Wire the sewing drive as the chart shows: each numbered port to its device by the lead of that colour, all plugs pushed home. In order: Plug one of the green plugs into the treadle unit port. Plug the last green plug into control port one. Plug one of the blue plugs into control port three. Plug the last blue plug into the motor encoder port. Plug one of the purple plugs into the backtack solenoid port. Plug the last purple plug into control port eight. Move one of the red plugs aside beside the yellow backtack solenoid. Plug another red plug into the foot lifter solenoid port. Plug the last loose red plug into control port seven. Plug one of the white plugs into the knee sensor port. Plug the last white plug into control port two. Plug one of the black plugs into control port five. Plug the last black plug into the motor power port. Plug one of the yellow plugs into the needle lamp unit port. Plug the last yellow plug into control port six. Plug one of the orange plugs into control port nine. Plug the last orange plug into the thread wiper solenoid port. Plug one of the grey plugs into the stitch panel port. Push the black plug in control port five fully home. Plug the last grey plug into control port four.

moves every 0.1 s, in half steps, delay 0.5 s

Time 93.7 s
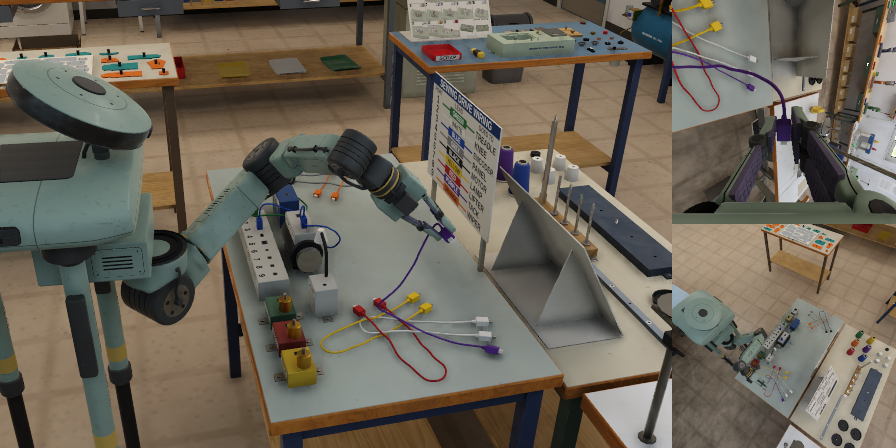C529 R550677574571568518568427511018e465674634

B498500500
B492501500
B482502500
B471502500
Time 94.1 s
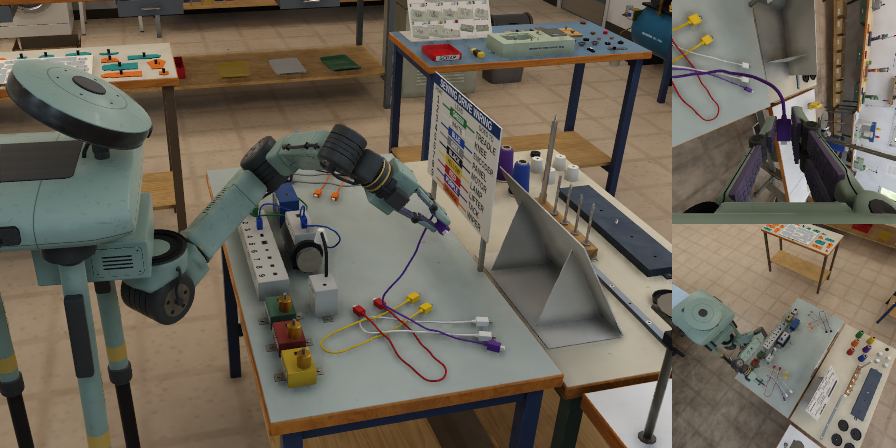C529 R548674574573566518567425501018e465674634

R496496500501500498500 B461503500
B452504500
B443504500
B438504500
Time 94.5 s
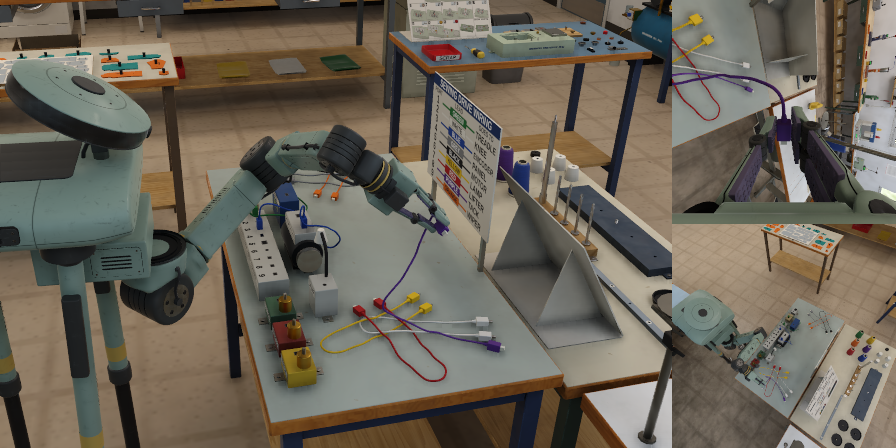C529 R547675574573566518567426501018e463674634

B436505499
B433506499
B435505500
B436504500
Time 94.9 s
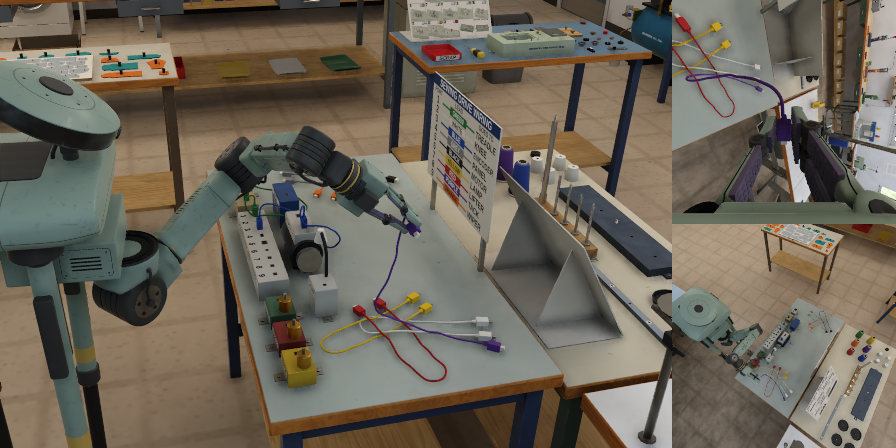C529 R531675572573566518567425501018e448674633

B440504500
B447504500
B455504500
B464503499
